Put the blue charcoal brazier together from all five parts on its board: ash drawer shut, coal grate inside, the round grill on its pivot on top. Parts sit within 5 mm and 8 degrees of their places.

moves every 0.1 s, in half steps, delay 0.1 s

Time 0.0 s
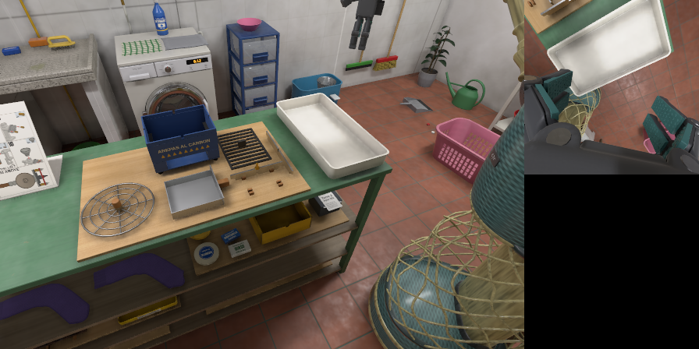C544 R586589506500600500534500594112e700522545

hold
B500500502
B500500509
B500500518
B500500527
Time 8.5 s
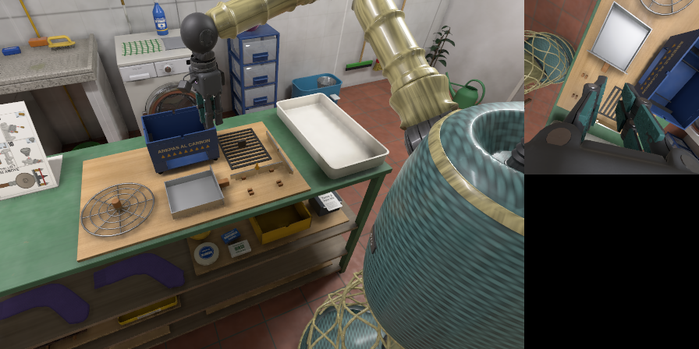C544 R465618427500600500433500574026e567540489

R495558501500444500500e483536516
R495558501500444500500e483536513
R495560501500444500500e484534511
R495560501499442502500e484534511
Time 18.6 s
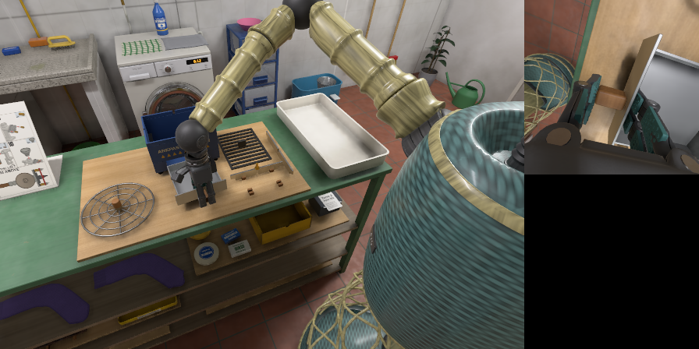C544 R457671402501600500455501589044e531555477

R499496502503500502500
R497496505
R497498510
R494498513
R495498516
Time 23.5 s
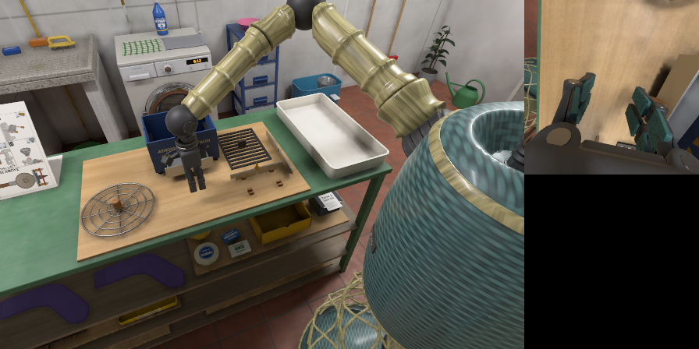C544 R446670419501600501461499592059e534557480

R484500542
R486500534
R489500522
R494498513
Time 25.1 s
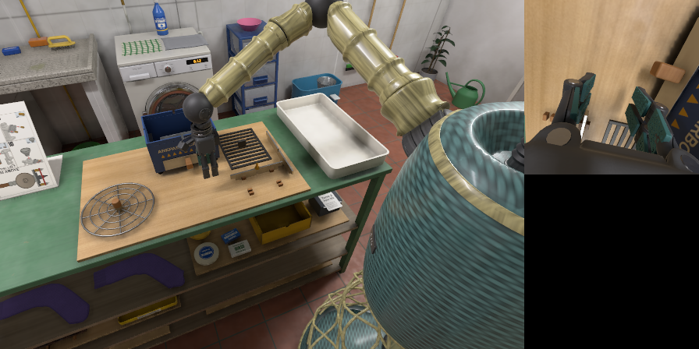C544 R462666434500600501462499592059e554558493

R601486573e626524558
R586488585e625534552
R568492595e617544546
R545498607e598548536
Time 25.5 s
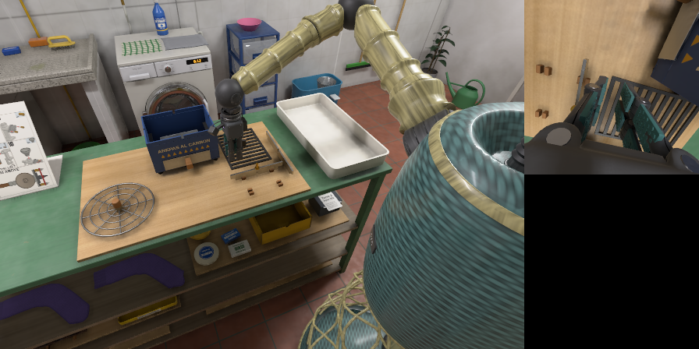C544 R481663452500600500461500592024e582566505

R522502614e573544526
R504508605
R493512589
R491512560
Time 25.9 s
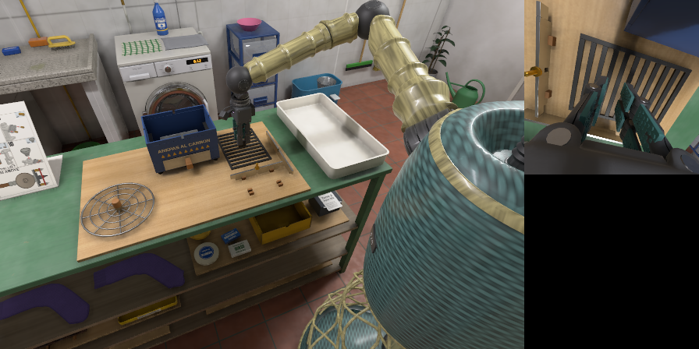C544 R483665475500600500461500592024e593573509

R495510535
R499506513
hold
hold
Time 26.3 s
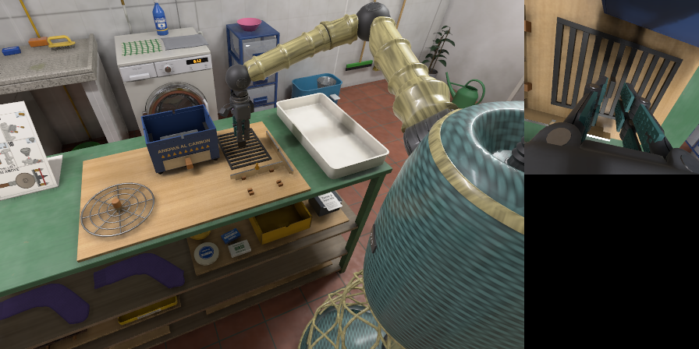C544 R483667479501600500462500592024e594574509

R497498498500498500500
hold
hold
hold
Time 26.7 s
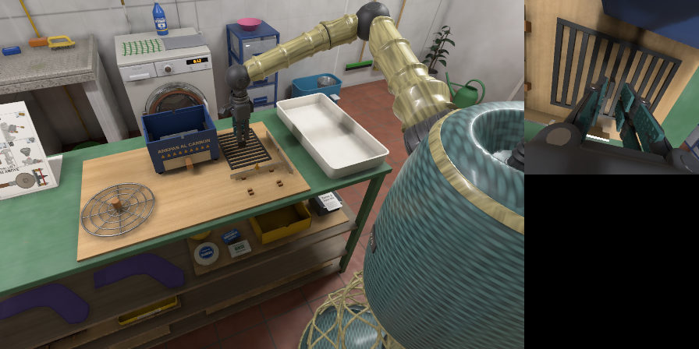C544 R482666479501600500461500592024e593574509

hold
R499498497
hold
R499498497
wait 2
R501504498
R502514497
R504526498
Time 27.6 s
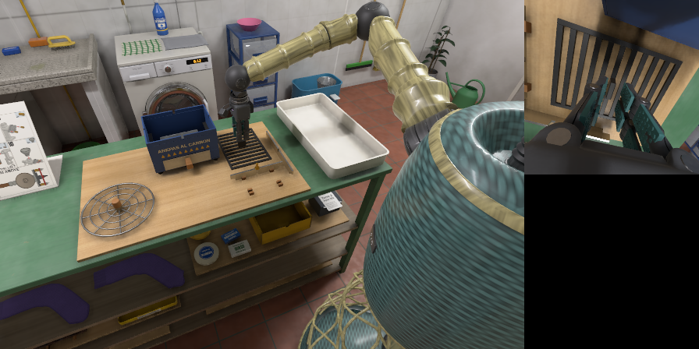C544 R482668479501600500461500592024e593574509

R503532499e496512502
R503532499e496514502
R501526498
R499516497
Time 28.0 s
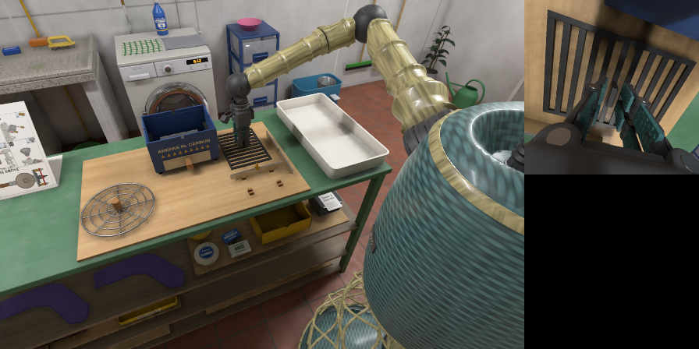C544 R483675479501600500461500592024e592576509

R501510498502500501476
hold
R500502500
hold
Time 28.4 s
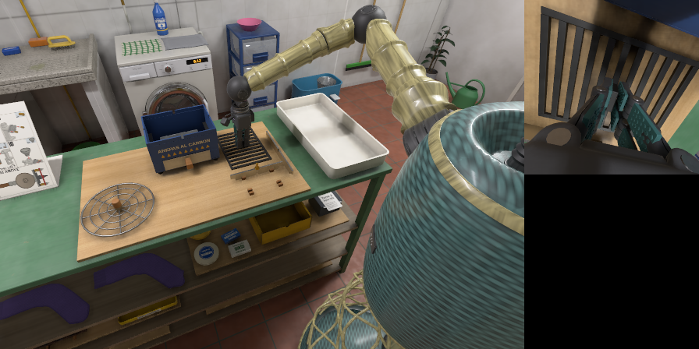C544 R483676479500600501461499592010e591576509

R500500500500500500500
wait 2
R498494499
R498484499
R498456499
R499426497
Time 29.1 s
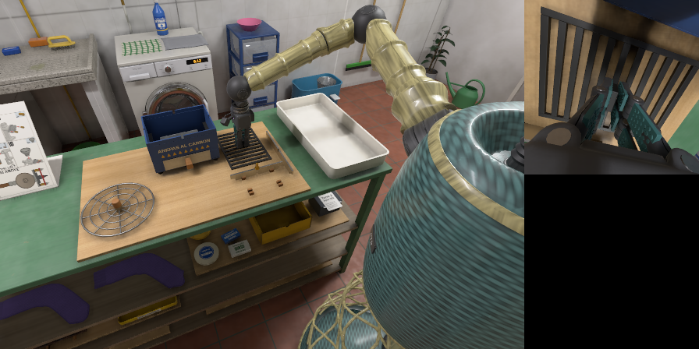C544 R483675479501600501461500592010e592575509

R500394496e524484498
R499378495e523482497
R498370496500500500500e521476496
R497372498e516470493
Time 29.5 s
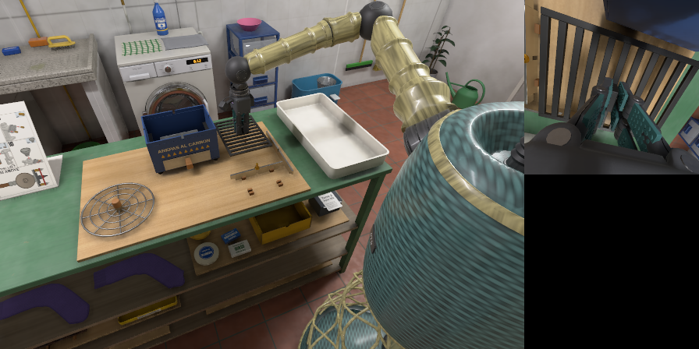C544 R483653479501600501461500592010e597571508

R492380498500496500500e505468491
R487394494500488500500
R475420494502476501500
R465450493502464501500
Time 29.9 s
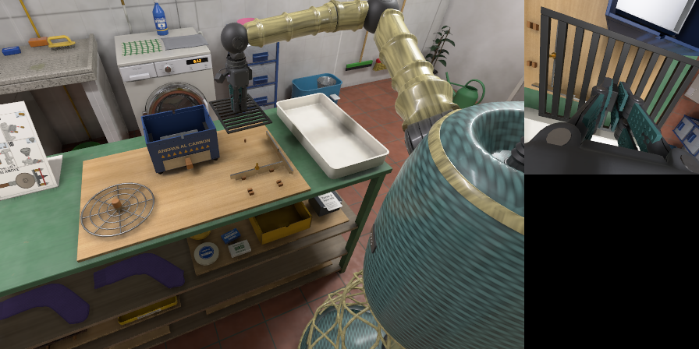C544 R481630479501600500455500589010e597564506

R454478491500454500500
R447494491500448500500
R444500492500446500500e445488487
R445500490502444501500
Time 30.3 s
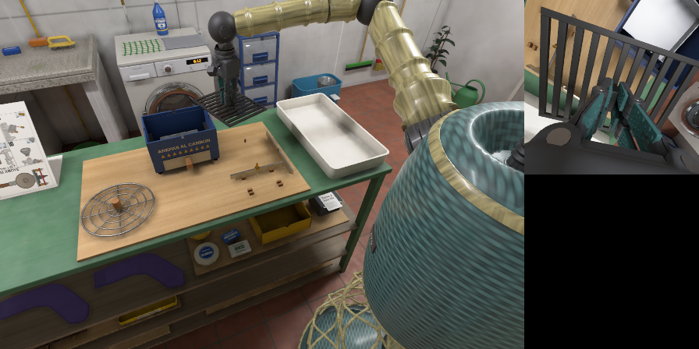C544 R470627477501600500426501567010e585559503

R446502488502444501500
R446500488499444502500
R445500487499444502500
R438500486502444501500e440500483
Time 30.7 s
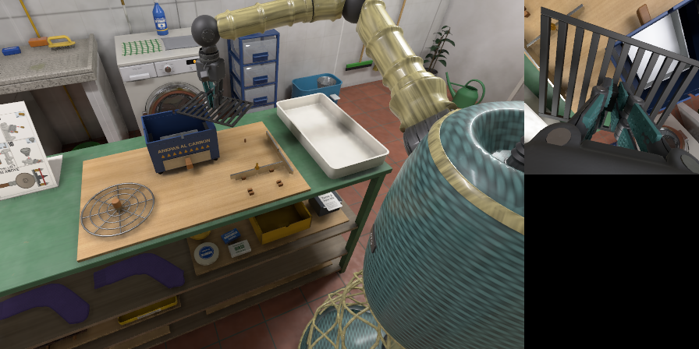C544 R458629475501600500404501529010e573557500

R426502483502444501500
R414504480500446500500
R407506476502448501500
R408510474501452503500e411510462
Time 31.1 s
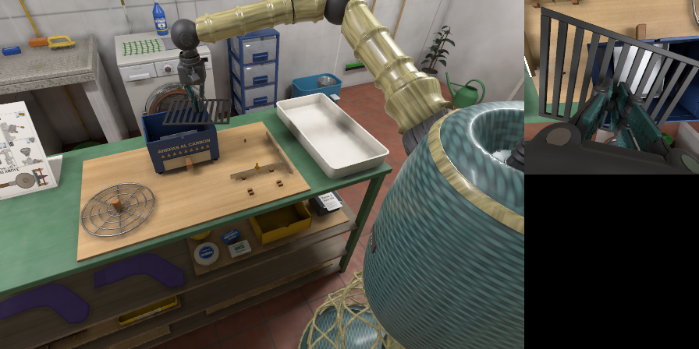C544 R441631472501600500401501486010e555557493

R426510479501464503500
R449510488502476501500
R474504493502488501500
R493498496
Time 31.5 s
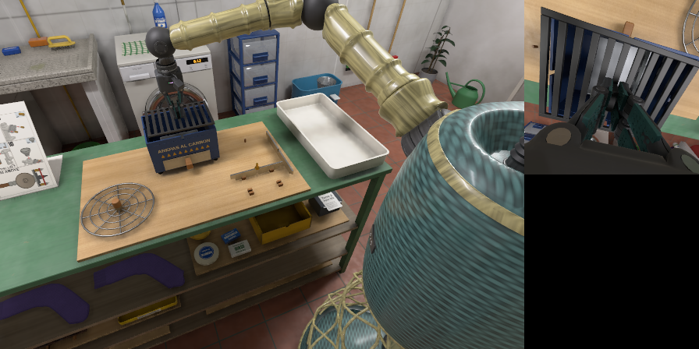C544 R426636468501600500408501461010e543559487

R502494497499500502500
hold
hold
hold
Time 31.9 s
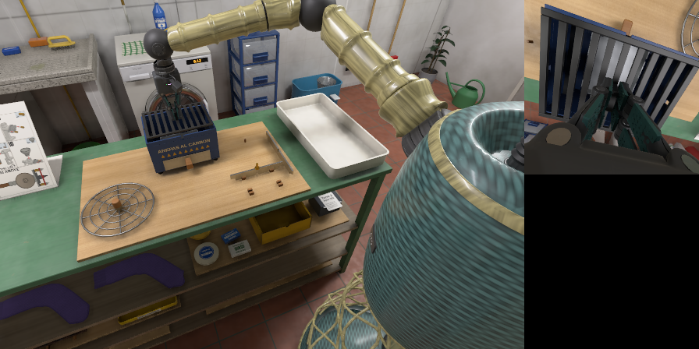C544 R426636468500600500408500461010e543560487

hold
hold
hold
R504492498
hold
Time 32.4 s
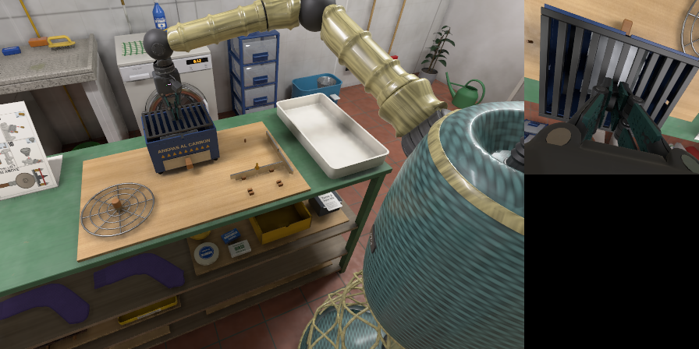C544 R426636468500600500408500461010e544560488

hold
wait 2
R501494498
R501498498
R501504498
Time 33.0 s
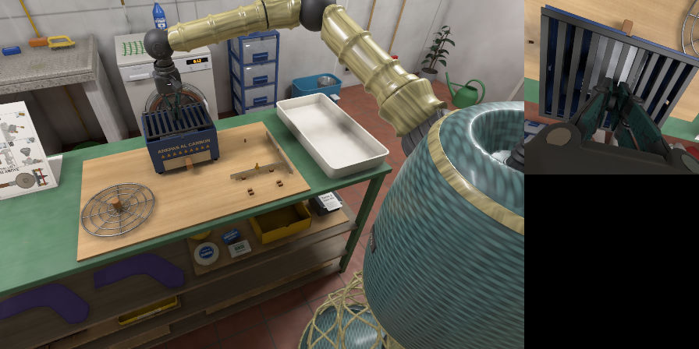C544 R426636468500600500408500461010e544560488

R502512497
R502518497
R501526498
R501534498e497520505
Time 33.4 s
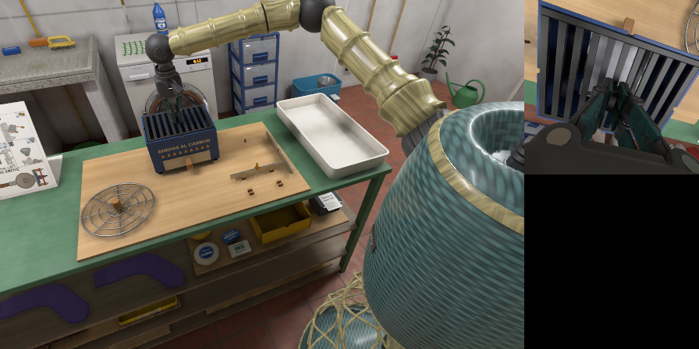C544 R426641468500600500408500461010e543562488

R501540498
R503544499
R502542497
R502536497
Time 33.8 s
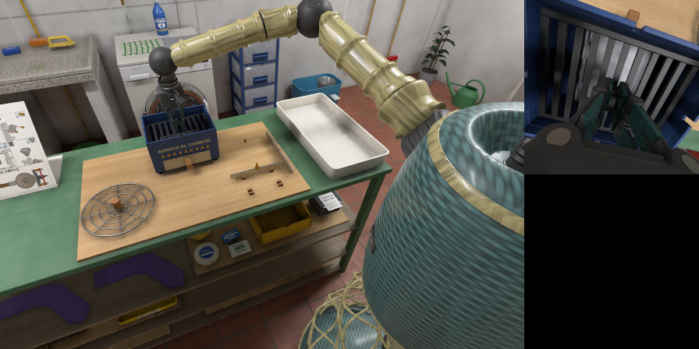C544 R426652468500600500408500461010e541566489

R502526497
R501512498
R501502498
hold
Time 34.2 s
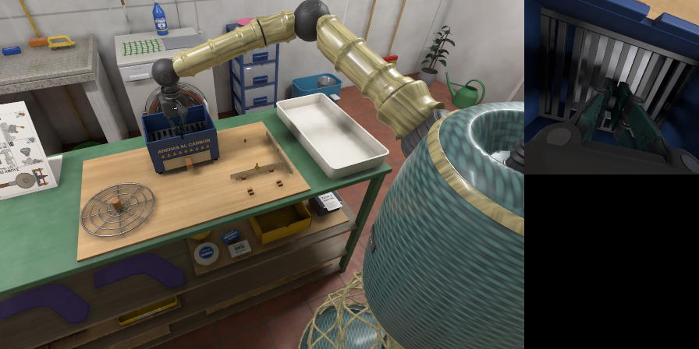C544 R426658468500600500408500461010e540568489

hold
R501500498500500500516
hold
hold
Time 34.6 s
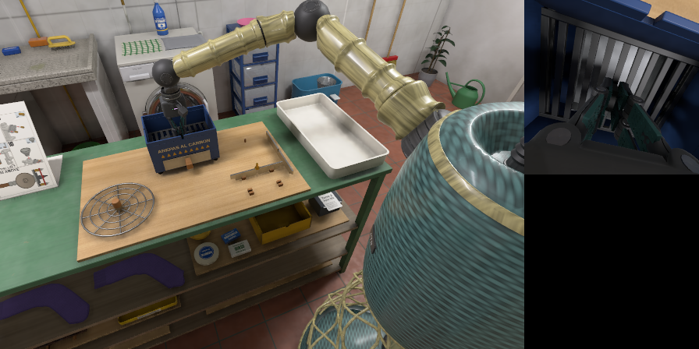C544 R426658468500600500408500461015e540568489

R501500498
R501496498
R501486498
R505470499e511492505
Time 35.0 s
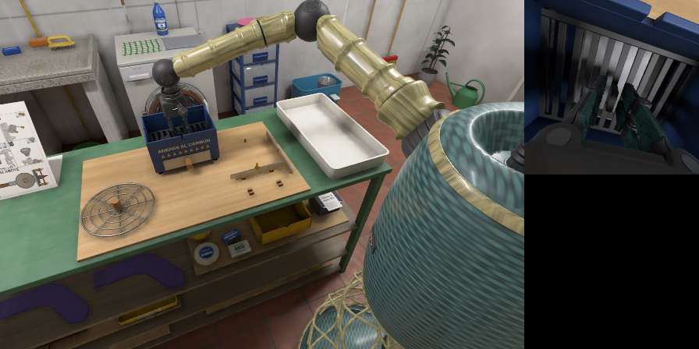C544 R426658468500600500408500461026e541567489

R510452499e519488507
R528438500e535476512
R552430499e555472522
R577430500500500500503e575476531
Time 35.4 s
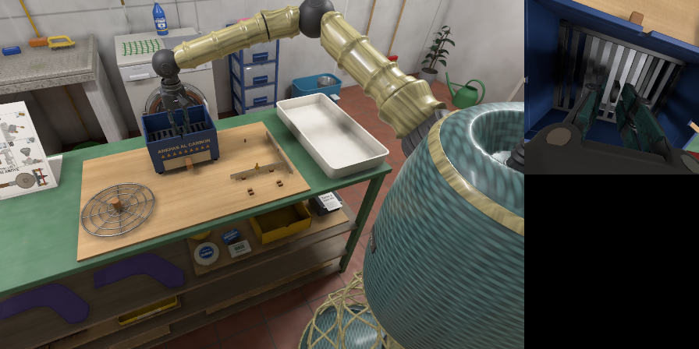C544 R430647468500600500408500461026e549563492

R598442501e594486538
R611460502e605498543
R618476502e610510543
R619494500499502497500e609524540
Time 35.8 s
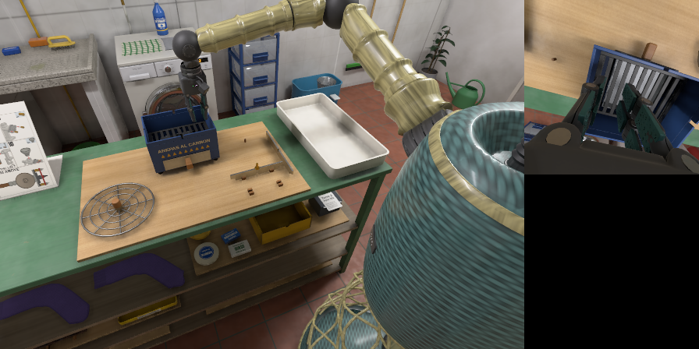C544 R452636469499600500408499461029e572562501

R619512497e605540538
R619530497e605554536
R617544496499502497500
R613556496
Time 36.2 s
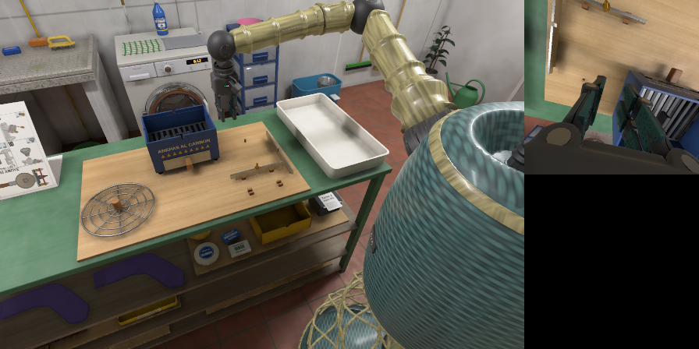C544 R478639469499600501408499462029e595573509

R608562495
R606568494499502497500
R604574495
R595574494
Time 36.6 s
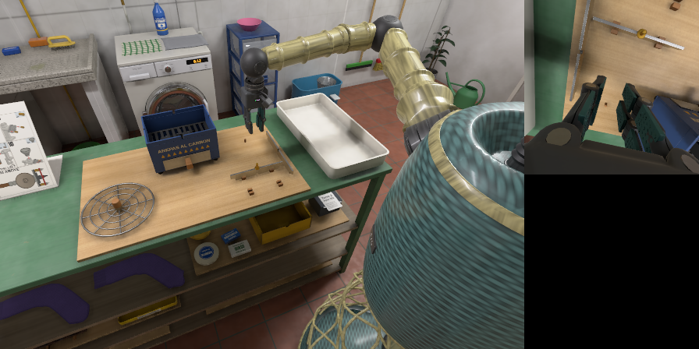C544 R502653468500600500407500463029e617593512

R582566496
R563550496
R540532496
R521518496
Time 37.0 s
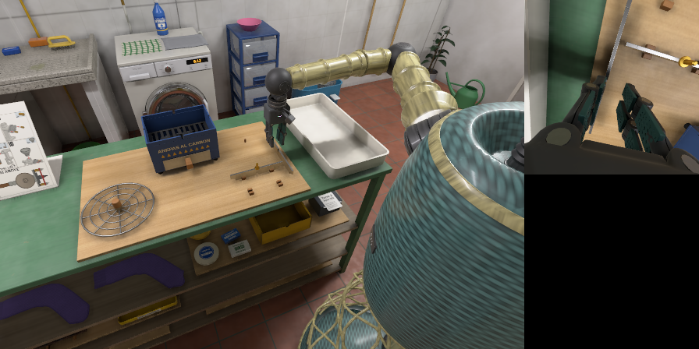C544 R518666468500600500407500463029e631610511

hold
R501500498
hold
R501500498500502500500
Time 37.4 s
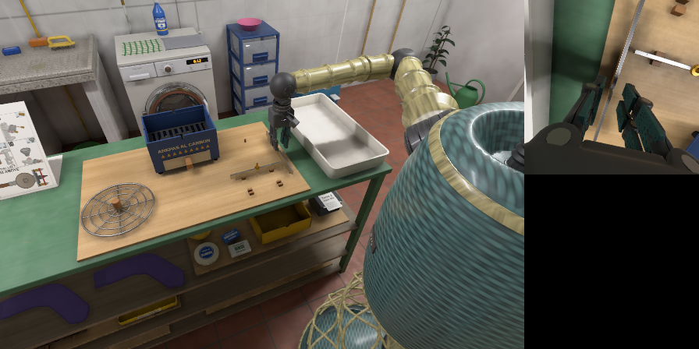C544 R519668468500600500407500463029e632611510

hold
hold
R498508499
R498520499
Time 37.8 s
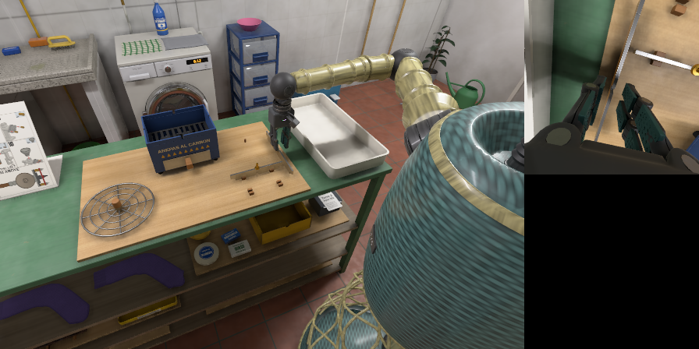C544 R520668468500600500407500464029e632611510

R500532500
R500536500
R499528497
R501518498500500500471
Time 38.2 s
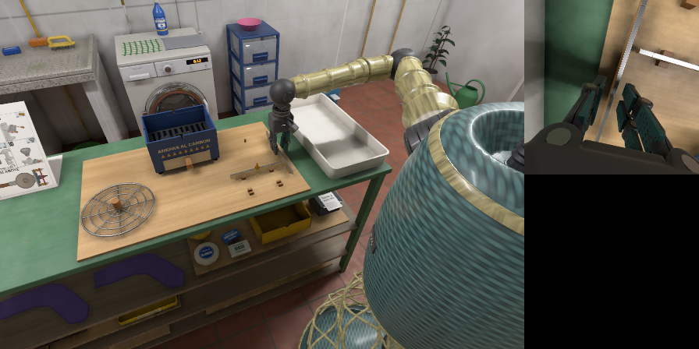C544 R519675468501600500407501464029e632610510

hold
R500502500
hold
hold
